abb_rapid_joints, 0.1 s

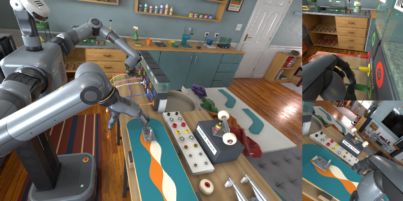R joints -22 85 49 107 -91 82 -173, 443 -420 1175, 0 -1 -100, 100 0 0, 96, tips 17 -13 122, 29 106 123, 6 107 125, -18 107 121. L joints 104 69 -120 92 -106 79 -2, 593 367 978, 56 14 -82, 47 -86 17, 0, tips 14 -38 108, 24 -53 110, 6 -45 66, -13 -42 59. Torso joints 664. Base. Camera 392 -826 1570, 24 79 -56, 97 -21 12
T_ROB_R: MoveAbsJ [-21.6,84.6,49.4,106.5,-90.7,82.2,-172.6], vmax, fine, tool0;
T_ROB_R: g_MoveTo 96.0;
T_ROB_R: Set_thumb [16.8,-12.7,121.9];
T_ROB_R: Set_index [29.1,106.0,123.5];
T_ROB_R: Set_middle [5.6,107.0,124.6];
T_ROB_R: Set_ring [-18.0,106.8,121.1];
T_ROB_L: MoveAbsJ [104.1,68.5,-119.7,92.4,-105.9,78.8,-1.7], vmax, fine, tool0;
T_ROB_L: g_MoveTo 0.0;
T_ROB_L: Set_thumb [14.1,-38.1,108.2];
T_ROB_L: Set_index [24.5,-53.4,109.7];
T_ROB_L: Set_middle [5.6,-44.6,66.1];
T_ROB_L: Set_ring [-13.4,-41.6,59.0];
Set_torso [664.0];
Set_base [0.0,0.0,0.0];

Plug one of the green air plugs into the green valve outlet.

T_ROB_R: MoveAbsJ [-21.6,84.7,49.3,106.4,-90.7,82.0,-172.6], vmax, fine, tool0;
T_ROB_L: MoveAbsJ [104.1,68.3,-119.6,92.1,-105.9,78.7,-1.8], vmax, fine, tool0;
T_ROB_L: g_MoveTo 0.3;
T_ROB_L: Set_thumb [19.1,-50.1,101.2];
T_ROB_L: Set_index [23.5,-41.4,101.7];
T_ROB_L: Set_middle [5.6,-44.6,64.1];
T_ROB_L: Set_ring [-13.4,-42.6,57.0];
